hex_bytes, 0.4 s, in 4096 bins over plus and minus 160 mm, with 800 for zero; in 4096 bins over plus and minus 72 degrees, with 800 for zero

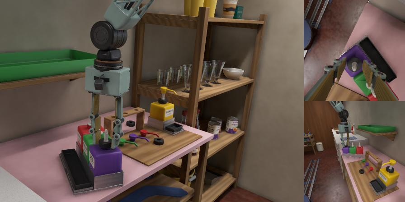R -123 415 911, 0 100 0, -94 0 34, 55. Base. Camera 580, 2 29 96, 100 -7 0

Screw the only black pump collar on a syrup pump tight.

80080380780180041AAFA800800800
